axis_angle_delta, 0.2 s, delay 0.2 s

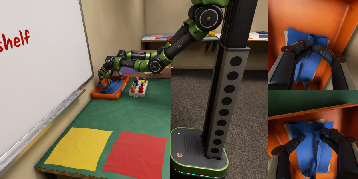R 730 -111 34, -1 0 -100, -100 5 1, 38, tips 0 -28 146, 12 26 147, -12 27 146. L 763 85 50, 6 0 -100, 100 7 6, 0, tips 0 6 143, 12 -6 145, -12 -7 145. Base. Camera 263 1164 614, 21 -86 -46, -98 -21 -6

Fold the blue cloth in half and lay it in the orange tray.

right position: 0.0 0.0 0.0; rotation: 0.00 -0.66 0.75 0.7; gripper: 3.7; thumb: 0.0 0.1 0.0; index: 0.0 -0.1 0.0; middle: 0.0 -0.1 0.0
left position: -3.1 -0.1 -0.2; rotation: 0.00 1.00 0.00 2.8; thumb: 0.0 -0.2 0.0; index: 0.0 0.1 0.0; middle: 0.0 0.1 -0.1
base: 0.0 0.0 0.0
